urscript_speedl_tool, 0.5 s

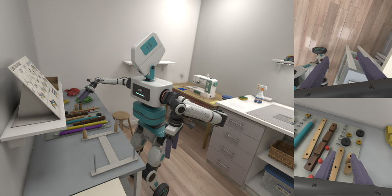R -630 579 1384, -55 67 -50, -67 1 74, 44. L 166 535 644, 0 100 0, -54 0 -84, 80. Base. Camera 709, 2 35 94, 100 -7 0

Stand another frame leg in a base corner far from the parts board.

speedl(in_tool([-0.023, 0.053, 0.029, -0.05, 0.11, 0.04]), a=5) # right
rq_move(167) # right
speedl(in_tool([0.000, 0.000, 0.000, 0.00, 0.00, 0.00]), a=5) # left
rq_move(95) # left
set_base([0.000, 0.000, 0.000])
